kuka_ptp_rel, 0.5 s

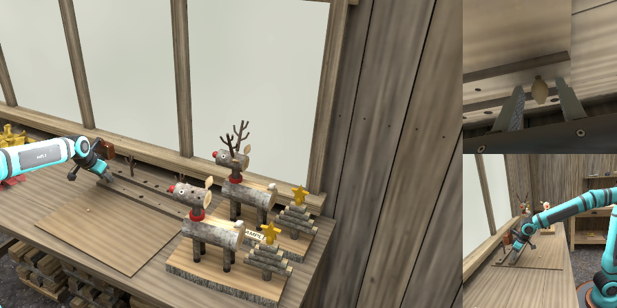R joints -16 -8 117 -11 42 20, 654 142 53, 50 1 -87, -4 100 0, 42. Base. Camera -168 -979 930, 73 47 -50, 55 -84 1

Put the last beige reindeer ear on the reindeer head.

PTP_REL {A1 -0.01, A2 0.09, A3 -0.03, A4 -0.02, A5 -0.01, A6 0.03}
GRIP(4.2)
